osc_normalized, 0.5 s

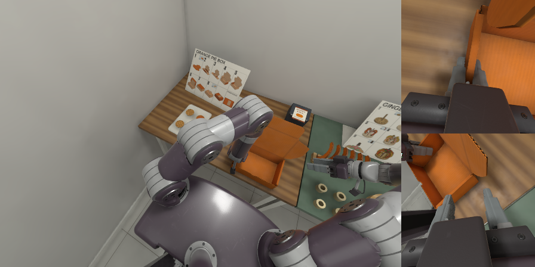R 476 -279 184, 14 66 -74, 85 -46 -26, 50. L 428 38 39, 47 0 -88, 1 -100 0, 13. Base. Camera 3 33 836, 46 27 -84, 50 -87 0

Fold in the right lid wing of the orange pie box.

[0.290, -0.005, 0.114, 0.274, -0.078, 0.580, -0.07, 0.000, 0.000, 0.000, 0.000, 0.000, 0.000, 0.82, 0.000, 0.000, 0.000]
